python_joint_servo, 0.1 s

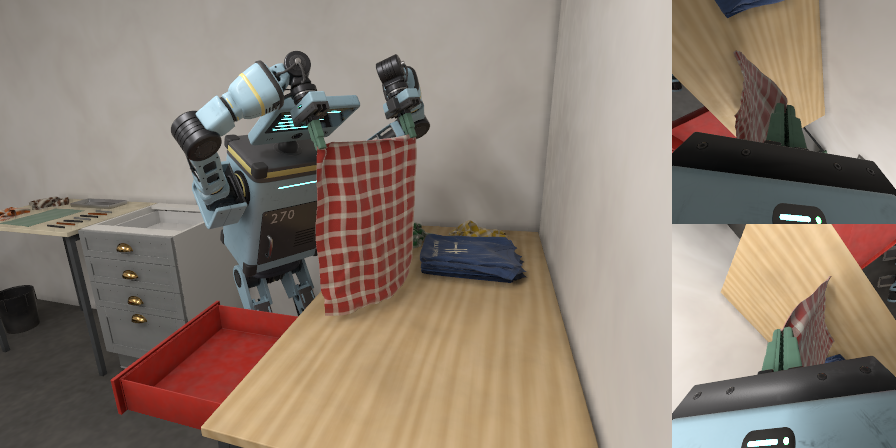R joints 152 27 -78 90 104 -108 -23, 462 -120 1337, 41 0 -91, -91 0 -41, 3. L joints 151 39 -78 93 103 -110 -31, 467 210 1335, 41 0 -91, 91 1 41, 3. Torso joints 439. Base. Camera 1352 -737 1448, -77 57 -29, 60 80 -5
right.servo_j([2.660, 0.466, -1.370, 1.568, 1.818, -1.881, -0.406])
right.gripper.move(0.003)
left.servo_j([2.641, 0.678, -1.359, 1.630, 1.802, -1.920, -0.548])
left.gripper.move(0.003)
torso.move(0.439)
base.move(0.000, 0.000, 0.000)

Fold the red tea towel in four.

right.servo_j([2.719, 0.458, -1.365, 1.530, 1.830, -1.911, -0.431])
right.gripper.move(0.000)
left.servo_j([2.710, 0.654, -1.353, 1.577, 1.822, -1.957, -0.565])
left.gripper.move(0.000)
